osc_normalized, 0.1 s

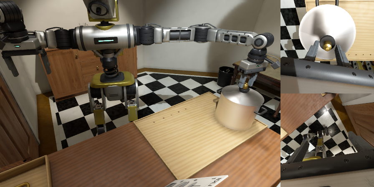R 340 -280 368, 0 0 -100, 0 -100 0, 110. L 355 658 231, 0 0 -100, 13 -99 0, 45. Base. Camera 968 60 638, -83 11 -55, 14 99 -2

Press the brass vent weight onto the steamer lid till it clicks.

[0.000, 0.000, 0.000, 0.000, 0.000, 0.000, -1.00, 0.000, 0.000, 0.053, 0.000, 0.000, 0.000, 0.19, 0.000, 0.000, 0.000]
